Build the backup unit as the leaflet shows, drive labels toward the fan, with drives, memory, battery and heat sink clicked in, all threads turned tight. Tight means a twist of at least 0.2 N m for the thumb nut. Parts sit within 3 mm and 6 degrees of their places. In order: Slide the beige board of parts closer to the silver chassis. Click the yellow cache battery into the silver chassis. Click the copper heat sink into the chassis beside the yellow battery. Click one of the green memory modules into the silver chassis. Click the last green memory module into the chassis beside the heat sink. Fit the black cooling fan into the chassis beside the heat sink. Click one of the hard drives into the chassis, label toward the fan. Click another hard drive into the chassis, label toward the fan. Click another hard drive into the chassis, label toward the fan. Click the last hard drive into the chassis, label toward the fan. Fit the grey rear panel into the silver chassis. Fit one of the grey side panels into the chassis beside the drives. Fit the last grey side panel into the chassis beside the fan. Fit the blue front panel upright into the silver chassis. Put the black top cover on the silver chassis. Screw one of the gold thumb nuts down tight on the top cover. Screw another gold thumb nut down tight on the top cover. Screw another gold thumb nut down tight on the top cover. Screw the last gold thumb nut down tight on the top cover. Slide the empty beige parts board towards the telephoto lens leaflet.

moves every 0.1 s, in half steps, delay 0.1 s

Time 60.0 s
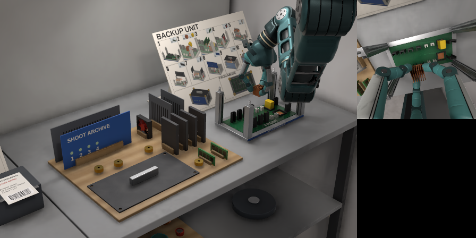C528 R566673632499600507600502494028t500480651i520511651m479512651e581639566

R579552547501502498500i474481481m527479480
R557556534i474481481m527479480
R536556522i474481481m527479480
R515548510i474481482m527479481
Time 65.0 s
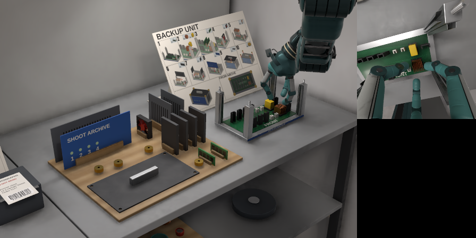C528 R584684643497600509600503493041t500472652i525514652m474515652e590620573

Rt500499500
hold
hold
R497486498500498500500t500501500i499500500m501499500
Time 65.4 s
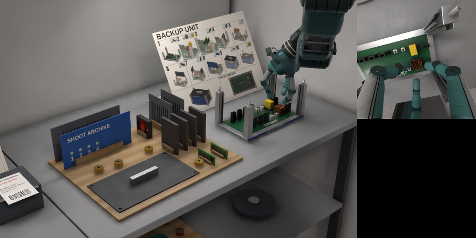C528 R585684643497600509600503493043t500470652i525515652m474515652e591619573

R491470496t500507500i494497500m506497500
R471456490499492497500t500509500i493496500m507496500
R450452478498488496500t500506498i491495497m509495497
R430454464497484498500t500501500i499500500m501499500
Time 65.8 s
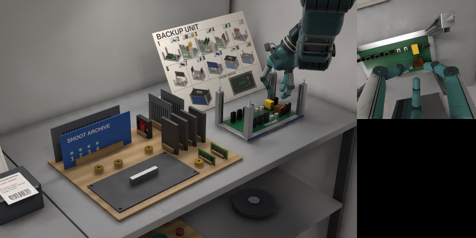C528 R581677642498600509600502497030t500477652i520512652m480512652e587622571

R418460450496482499500t500503501i497498501m503498501
R413470440496482499500t500507498i492495497m508495497
R416478432497482498500t500500501i500500501m500500501
R419486427497484498500t500502499i497498499m503498499
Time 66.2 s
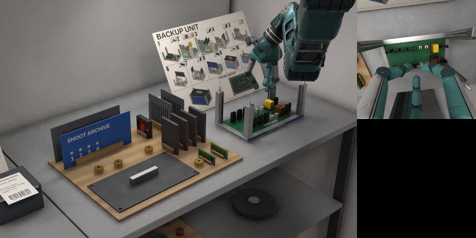C528 R567670633498600507600501508022t500481652i516510652m484509652e581627566

R420490426497486501500t500510496i489494494m511493494
R421494424499488502500t500501501i501500501m499500501
R422496422501490503500t500503499i495497498m505497498
R427500418502490504500t500494503i507504504m492504504
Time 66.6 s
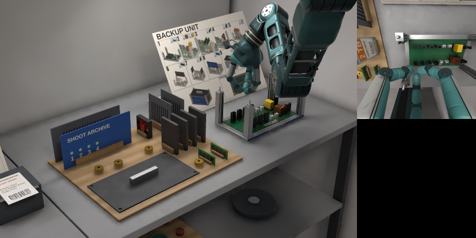C528 R550668618499600506598500518006t500487650i509505648m491505648e574634556

R434506413499488504500
R443512407498488503500
R451518406497488501500
R465528406494488498500
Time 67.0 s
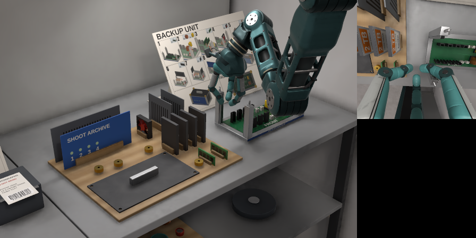C528 R535669597496600506596502526020t500482652i515509652m484509652e569642539

R478536412493486495500
R491540428492486494500
R500540447493488495500
R503534471495494497500
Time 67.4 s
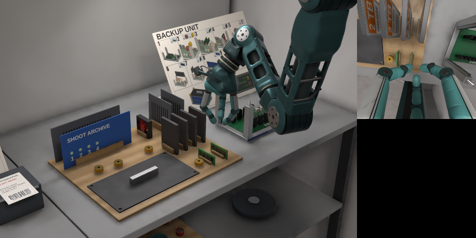C528 R532675582499600503594500534020t500482652i516509652m484509652e570644530

R502526487
R499514497
R501506498
R500500500
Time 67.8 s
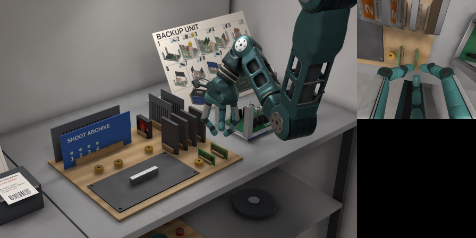C528 R532681578500600500593500537020t500482652i516509652m484509652e571645526

hold
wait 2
R498500499500498500500 B500500499
B500500498
R498500499 B500500496
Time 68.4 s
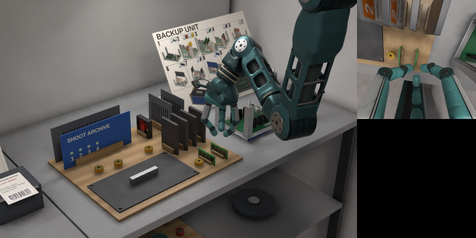C528 R532681578500600500593500537020t500482652i516509652m484509652e571645526

R498500499 B500500495
R497500498 B500500494
R495500497500498500500 B500500494
R493500495 B500500492
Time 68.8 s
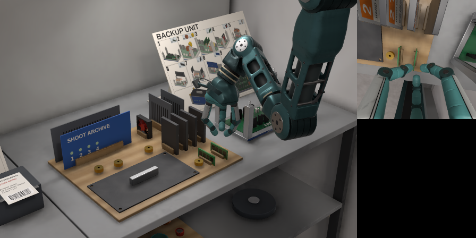C528 R532681578500600500593500536020t500482652i516509652m484509652e571645527

R493500493500498500500 B500500491
R493500493500498500500 B500500490
R493500493500496500500 B500500490
R490500493500496500500 B499500489
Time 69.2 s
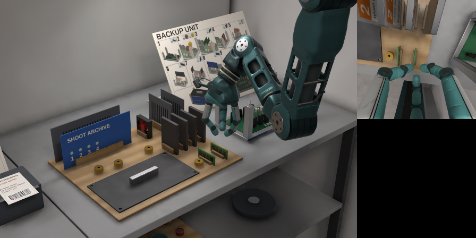C528 R533681579500600501593500536020t500482652i516509652m484509652e572646527

R490500490500496500500 B499500488
R488500489500496500500 B500500486
R488500489499496502500 B500500485
R487500491499494502500 B500500486
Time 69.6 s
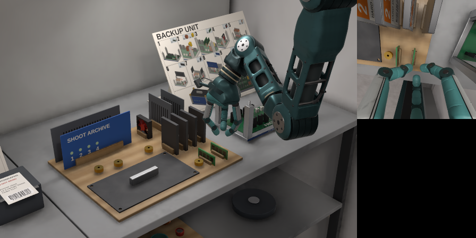C528 R534681579500600501594499535020t500482652i516509652m484509652e572646527

R485500487500494500500 B500500485
R485500487500494500500 B500500483
R483500486500494500500 B500500483
R483500486500494500500 B500500482
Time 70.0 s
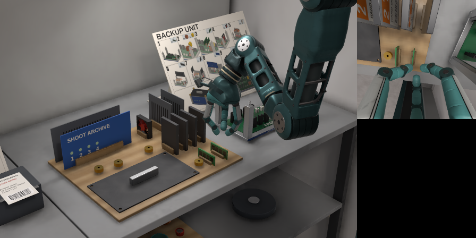C528 R534681580500600500594500535020t500482652i516509652m484509652e573646528

R481500485500494500500 B500500481
R481500485500492500500 B500500480
R481500485500492500500 B500500479
R481500482500492500500 B500500479
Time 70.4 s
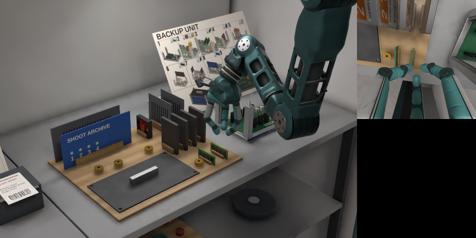C528 R534681580500600501594500535020t500482652i516509652m484509652e573646528

R478500482499492502500 B499500479
R478498482499492502500 B499500478
R478498482500492500500 B500500477
R479500481500492500500 B500500476
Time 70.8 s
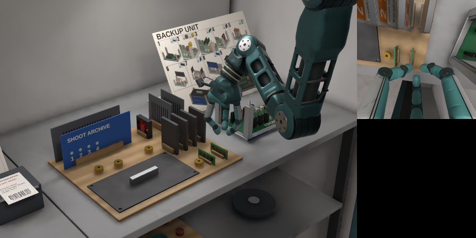C528 R535681580500600500594500534020t500482652i516509652m484509652e574646528

R476502481500490500500 B500500476
R475500480500490500500 B500500476
R474498477500490500500 B500500475
R474500477500490500500 B499500475
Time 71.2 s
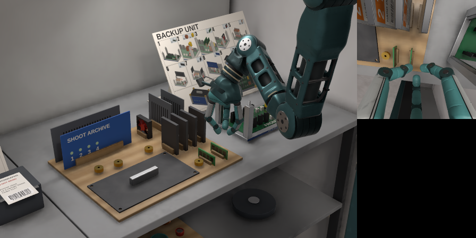C528 R535681580500600501594499534020t500482652i516509652m484509652e575646529

R474500477499490502500 B499500474
R476500479499492502500 B500500474
R474500477500490500500 B500500474
R471502478498490499500 B500500474
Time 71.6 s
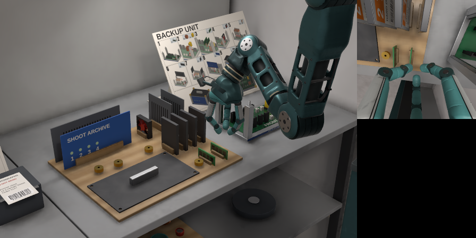C528 R535681580500600500594500533020t500482652i516509652m484509652e576646529

R471500478500490500500 B500500474
R471500478500490500500 B500500473
R473500476500490500500 B500500473
R471500478499490502500 B500500473
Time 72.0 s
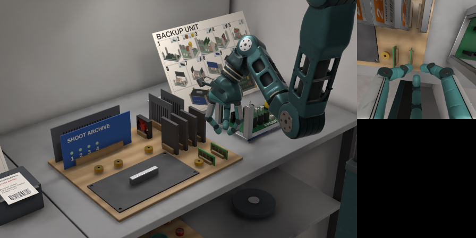C528 R535681581501600500594499533020t500482652i516509652m484509652e577646530

R471500478499490502500 B500500473
R471500478500488500500 B499500473
R473500476500488500500 B499500473
R473498476500488500500 B500500473
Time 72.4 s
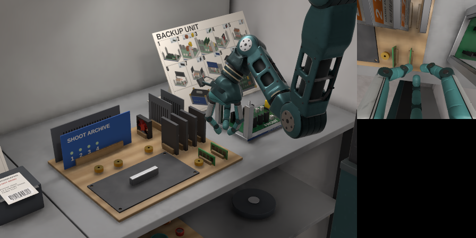C528 R535681581501600500594499533020t500482652i516509652m484509652e578646531

R473498476499490502500 B500500473
R471500478499490502500 B500500473
R470502477500490500500 B500500474
R471500475500490500500 B500500474
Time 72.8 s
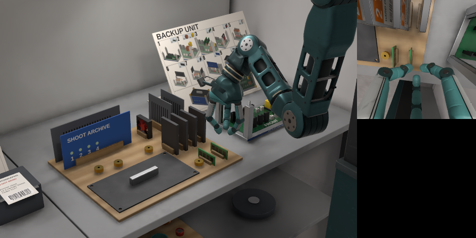C528 R535681581500600500594500533020t500482652i516509652m484509652e579646531

R473498476500490500500 B500500474
R473498476499490502500 B500500474
R473500479499488502500 B500500474
R473502479500488500500 B500500475
